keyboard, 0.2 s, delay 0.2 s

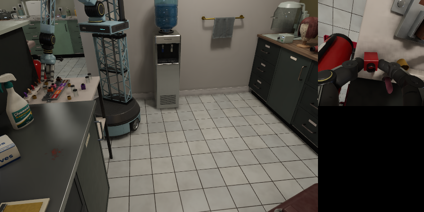R -846 593 1507, -18 98 -12, 34 -5 -94, 24, tips 0 -25 175, 30 124 158, 0 22 177, -30 124 157. Base. Camera 1486, -1 50 87, 100 2 0

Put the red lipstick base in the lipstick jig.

> d1 r17 s2 q1 x17 index 0 -6 4 ring 0 -7 5
